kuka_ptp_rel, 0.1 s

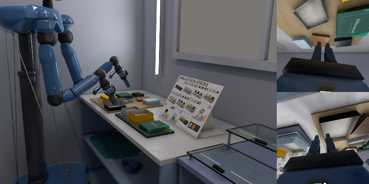R joints -26 -2 123 -1 -94 2, 452 -35 64, 40 18 -90, -41 91 0, 23. L joints 6 9 121 1 -101 -2, 545 258 129, 48 3 -87, -6 100 0, 16. Torso joints 637. Base. Camera 547 -1752 513, 4 98 -21, 100 -4 1

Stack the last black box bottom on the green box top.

R: PTP_REL {A1 0.07, A2 -0.50, A3 -1.09, A4 0.03, A5 1.60, A6 -0.03}
